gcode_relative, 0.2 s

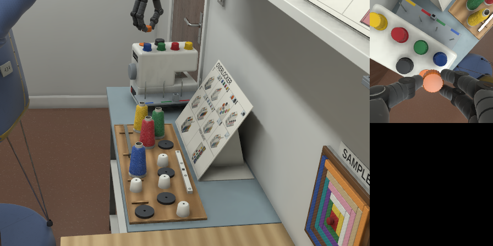R 622 247 331, 0 -1 -100, -66 -75 1, 28, tips 0 -25 176, 15 25 177, -15 25 178. Base. Camera 786 -1751 905, 1 90 -45, 100 3 8

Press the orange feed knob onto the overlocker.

G91 G1 X-7.0 Y18.4 Z-24.2 A0.0 B0.0 C0.0 S12.7
